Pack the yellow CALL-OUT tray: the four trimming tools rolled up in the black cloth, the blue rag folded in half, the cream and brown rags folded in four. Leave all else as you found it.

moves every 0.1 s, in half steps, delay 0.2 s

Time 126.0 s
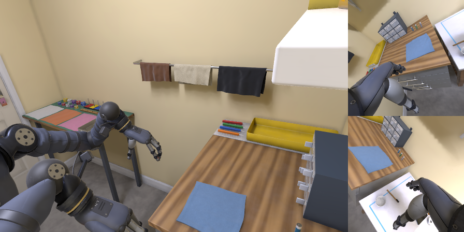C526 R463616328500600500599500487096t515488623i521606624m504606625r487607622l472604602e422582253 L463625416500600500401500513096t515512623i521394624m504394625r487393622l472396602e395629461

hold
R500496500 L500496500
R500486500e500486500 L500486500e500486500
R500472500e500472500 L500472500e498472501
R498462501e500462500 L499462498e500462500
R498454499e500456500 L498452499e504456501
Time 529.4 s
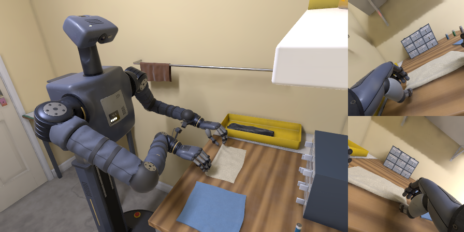C526 R524652430552584483569447451022t515528624i521565625m504566625r488566622l472568609e471611372 L549652473541583463423553536022t515472624i521434625m504434625r488434622l473432609e455627556

R497462474509494518500 L496458470511504518500
R498458461508494516500t500498500m500501500r500502500 L497460457510504516500t500502500
R503468450507494513500l500501500 L500470446507502513500r500499500
R506484445507494511500i500501500m500501500e479472437 L505484439505502511500i500499500m500499500l500499500
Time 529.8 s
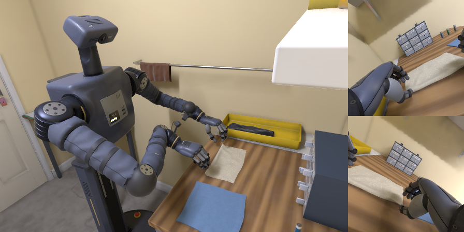C526 R522646427542591491577460451026t515527624i521567625m504567625r488568622l473570609e470608365 L547645469528591469418540542026t515474624i521433625m504432625r488432622l473430609e467619561

R511490439505494511500 L508492434504502509500
R518492433505494511500t500499500i500501500m500501500r500501500l500501500 L512494429504502509500t500501500i500499500m500499500r500499500
R521494428506496509500 L513494422504504509500
R520496425506496509500t500499500i500501500m500501500l500501500 L512494420506504509500t500501500i500499500m500499500r500499500l500499500
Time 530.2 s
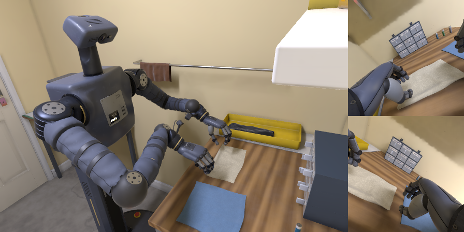C526 R524642415534594497582469453028t515526624i521568625m504568625r488569622l473571609e466602352 L548642456520594473416531544028t515474624i521432625m504432625r488431622l473429609e480623551

R520496425504496509500e460472442 L512496420506502509500
R520496425504496509500t500499500i500501500m500501500r500501500l500501500e462468448 L512496420504502509500t500501500i500499500m500499500r500499500l500499500
R517498429504494509500e461472452 L509496425504502509500
R513500432504494509500t500498500i500501500m500501500r500501500l500501500e460476459 L506498428504502509500t501502500i500499500m500499500r500499500l499499500
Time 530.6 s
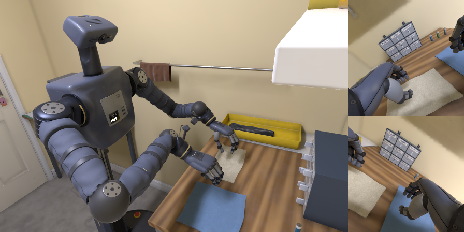C526 R528641398527596502586477454030t515525624i521569625m504569625r488570622l473572609e457597338 L551641438513596476415523547030t515475624i521431625m504431625r488430622l473428609e492630533

R511502433504496509500l500501500e462480464 L505502431504502509500
R510504433504496509500i500501500m500501500r500501500l500501500e465482470 L505506431504502507500i500499500m500499500r500499500l500498500
R508510434504496509500m500501500l500501500e466486474 L505512431504502507500l500499500
R508514436504496507500t500499500i500501500m500502500r500501500l500501500e469486477 L503514431504502507500t500501500i500499500m500499500r500499500l500499500
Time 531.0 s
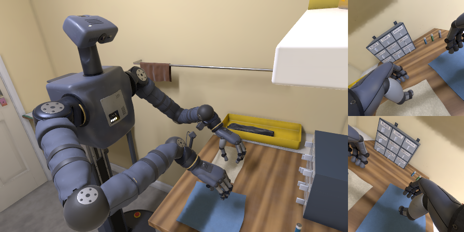C526 R531642383520598506589485457032t515523624i521570625m504570625r488571622l473573609e449592329 L552641422505598480414515549032t515477624i521430625m504430625r488429622l472427609e501631515

R508518436504496507500m500501500 L503516431504502507500
R508520434504496509500t500499500i500501500m500501500r500501500l500501500 L501520432504502507500t500501500i500499500m500499500r500499500l500499500
R508522434504496509500 L501522432504502507500
R506524434504496507500t501498500i500501500m500501500r500501500l500502500 L501524432504502507500t500501500i500499500m500499500r500499500l500499500
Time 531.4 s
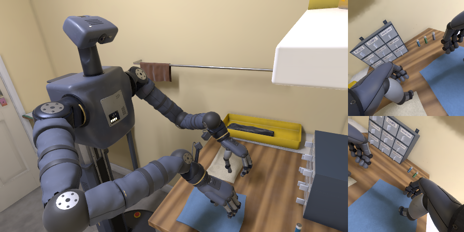C526 R533645369513599510591492460034t514522624i521571625m504572625r488572622l473574609e442589324 L553645407499599483414508551034t515478624i521429625m504429625r487428622l472426609e504631499

R504526437504496507500i500501500 L499526432504502507500l500499500
R503526439504498507500 L498526436504500507500
R503516464501498504500 L498516461503500503500
R501506489 L499504488
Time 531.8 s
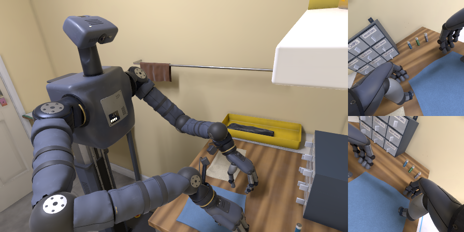C526 R534651355506599513593499462037t515521624i521572625m504573625r488573622l473576609e437588321 L553651392493599487415501553036t515478624i521428625m504428625r487427622l473425609e505628484

R501498502500500500500
L501498504
hold
hold
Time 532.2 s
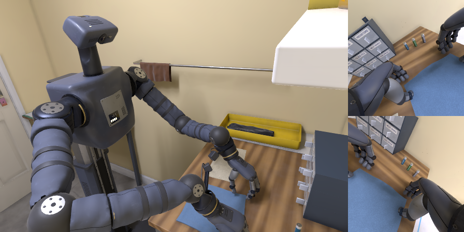C526 R534652352505599514593501463037t515520624i521573625m504573625r488573622l473576609e436588321 L553652389492599488415499553036t515479624i521428625m504428625r487427622l473425609e505627479

hold
R500506500 L500506500
R501512502 L501512502
R501516502e502500501 L500514500
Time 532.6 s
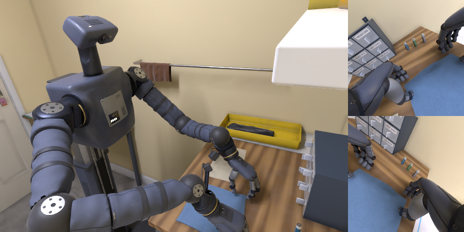C526 R534652352505599514593501463037t515520624i521573625m504573625r488573622l473576609e436588321 L553652389492599488415500553036t515479624i521428625m504428625r487427622l473425609e505627479

R500514500499500498500 L500512500
R502512499 L498512501
R500514500 L498512501
L500508500
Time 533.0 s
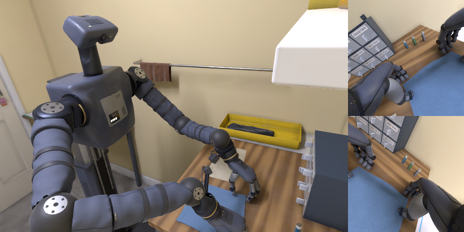C526 R534655352506599514593500463037t515520624i521573625m504573625r488573622l473576609e437588321 L553655389492599488415499553036t515479624i521428625m504427625r487427622l473425609e505628479

Rr500498500l500497500 L500506500r500502500l500502500
R498508501t500507499i500496499m500498500r500495500l500494500 L498506501t500494500i500503500m500502500r500506500l500506500
R496508501t501515497i500492498m500496499 L497506503t501487498i500507499m500504499
Rt501523495i500489498m501494499 Lt502479495i500511498m500506499l500504500
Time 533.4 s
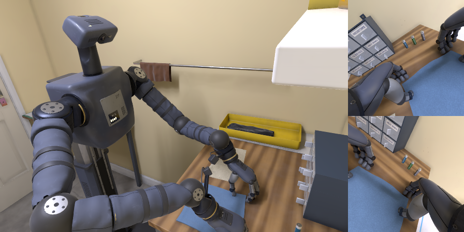C526 R534656352506599514593500463037t516520624i521573625m504573625r488572622l473574609e437589322 L553656389492599487415500553036t515478624i521428625m504428625r487428622l473426609e504628479

R497506503t502524492i499488497m501493498r500498500l499498500 L499506502t502475491i499514496m500509498r500503500l500503500
R495506503t501517494i499490498m500493499r500496500l499496500 L497504503t502481493i499511497m500508498r500504500l500504500
R492506502t501510496i500492498m500493499r500494500l500495500 L495504503t501491497m500506499r500505500l500505500
R492506502t501507498r500494500l500495500 L495504503t500495499i500506499r500505500l500504500
